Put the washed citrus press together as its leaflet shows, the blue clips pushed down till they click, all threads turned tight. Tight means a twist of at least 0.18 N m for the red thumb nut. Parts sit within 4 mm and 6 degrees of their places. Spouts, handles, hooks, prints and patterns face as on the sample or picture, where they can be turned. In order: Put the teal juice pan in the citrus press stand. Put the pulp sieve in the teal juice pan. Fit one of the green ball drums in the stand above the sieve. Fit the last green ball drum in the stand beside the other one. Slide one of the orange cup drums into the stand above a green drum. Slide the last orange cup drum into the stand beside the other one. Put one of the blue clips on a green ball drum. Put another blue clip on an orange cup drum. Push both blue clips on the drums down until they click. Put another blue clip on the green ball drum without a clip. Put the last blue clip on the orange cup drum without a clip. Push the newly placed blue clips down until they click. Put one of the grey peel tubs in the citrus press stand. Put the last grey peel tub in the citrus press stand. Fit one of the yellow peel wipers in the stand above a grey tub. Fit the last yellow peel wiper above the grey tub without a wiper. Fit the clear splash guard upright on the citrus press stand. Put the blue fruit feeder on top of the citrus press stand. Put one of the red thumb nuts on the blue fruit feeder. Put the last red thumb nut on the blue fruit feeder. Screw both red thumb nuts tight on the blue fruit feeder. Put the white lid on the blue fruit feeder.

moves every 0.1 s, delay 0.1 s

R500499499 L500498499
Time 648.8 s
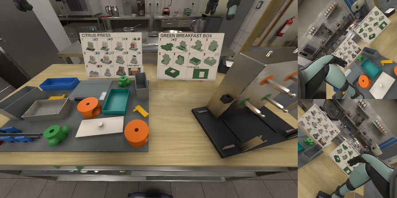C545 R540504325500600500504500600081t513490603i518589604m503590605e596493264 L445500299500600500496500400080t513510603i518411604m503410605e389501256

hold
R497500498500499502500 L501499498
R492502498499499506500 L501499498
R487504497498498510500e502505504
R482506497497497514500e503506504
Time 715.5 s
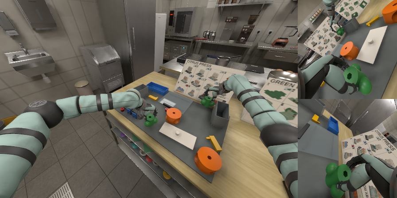C538 R604602383500600500478500598044t513511605i519567606m504568605e601567288 L503610348500600500416500445044t512492604i518436605m504434605e418555303

R491462493502493493500 L495466499504501501500
R487476491504490490500 L492473499507503502500
R486490489505488488500 L490484498510503503500
R485498489504488488500 L489493498511503503500
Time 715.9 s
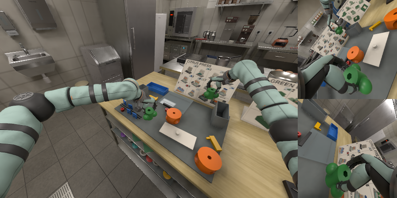C538 R601586381509599504469499595044t513511605i519567606m504568605e604562287 L501597348498600506415502447044t512492605i518436605m504434605e415548302

R485500489504488488500 L488497498511504503500
R485501489505487488500 L488498498511504503500
R485501489505487487500 L488498498511503503500
R486500489504488487500 L488498497511503503500
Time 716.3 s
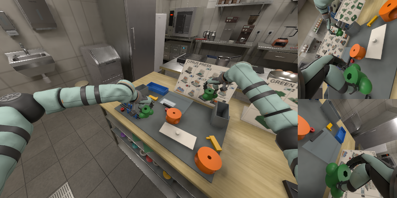C538 R595586377526595515452500588044t513511605i519567606m504568605e608566282 L496595349495597523412507453044t512492605i518436605m504434605e410547300

R485500488504488488500 L488498497511504503500
R485501488504487488500t504534490i498473493 L488498498511504503500
R486500489505487488500 L488498498511504504500
R486501489505487488500 L488498498511503504500
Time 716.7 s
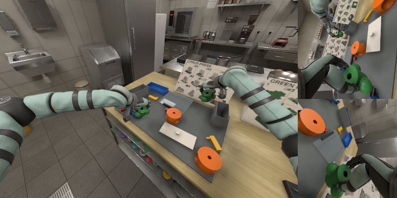C538 R589587373541587527436505577044t513511605i519567606m504568605e611569279 L491595349492591540409510459044t512492605i518436605m504434605e404549298

R486501489504488487500 L488498498511503503500
R487501489504488487500 L488499499511504503500
R487501489505487488500 L488499498511504503500
R487501489505487488500 L488498498512503503500
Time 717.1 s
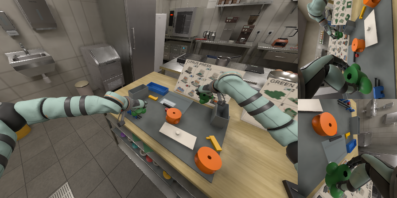C538 R584588369550576542425514564044t514511605i518567605m504568605e613571276 L486595349490583555407512466044t512492605i518436605m504434605e399551294

R486501489504488488500 L489498498512503503500
R487501488504488487500 L488499498511504503500
R487501489505488487500 L488499498511504503500
R487501489505488488500 L488499499511503503500
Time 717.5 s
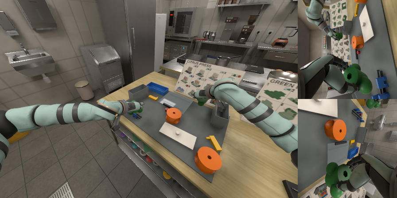C538 R578589365554562557417525550044t514511605i518567605m504568605e615573273 L481595350490572569404513473044t512492605i518436605m504434605e394554290

R487501489504487488500 L488499499511503503500
R488501489504487487500 L488499499512503504500
R488502489505488487500 L489499498512504504500
R488502489505488488500 L488499499511504503500e490505489
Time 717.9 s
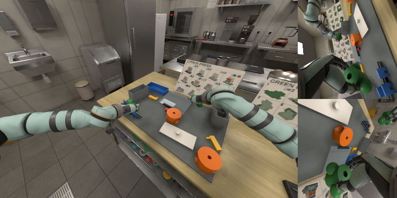C538 R573590362552547571415539536044t514511605i518567605m504568605e617574271 L476594350491558581403512480044t513492605i518436605m504435605e389558286

R488501489505488488500 L488499499511503503500e490505489
R488501489505487487500 L488499499511503503500
R488501489504487487500 L488499499511504503500
R489501490504488488500 L488499499512504503500
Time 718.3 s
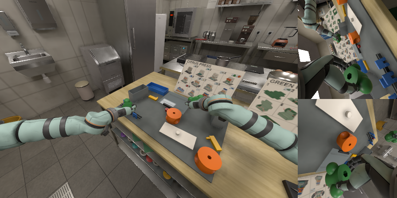C538 R567591358545532583418553524044t514511605i518567605m504568605e618575269 L471594351493543590401510488044t513492605i518436605m504435605e385561281

R489501490505488488500 L488499499512503503500
R489502489505487487500 L488499499511503503500
R489501490505487488500 L488498499511503503500t502464490
R489501490505488488500 L488499500512503503500
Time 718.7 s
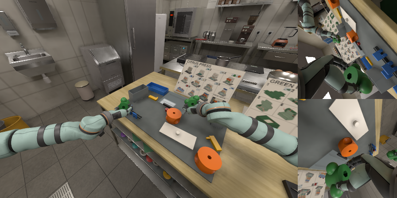C538 R562592354533518593427567513044t514511605i518567605m504568605e620575267 L466594351497527596400507495044t513492605i518436605m504435605e381565274

R489501490505488487500 L488499500512503503500
R489501490505488487500 L489499499511504503500
R489501490505488488500 L490499499511503503500
R491501491504489489500 L491499499509502502500
